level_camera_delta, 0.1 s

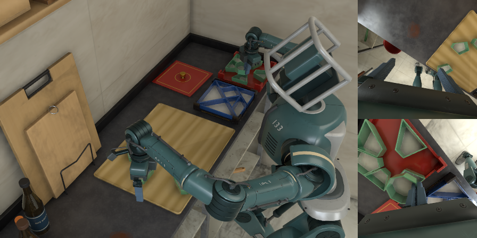R 322 1212 1707, -5 100 8, 49 10 -87, 2. L -112 1030 864, 0 100 0, 12 0 99, 110. Base. Camera 1301, 0 66 75, 100 0 0

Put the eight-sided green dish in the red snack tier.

R525502542501520500498 L500500500
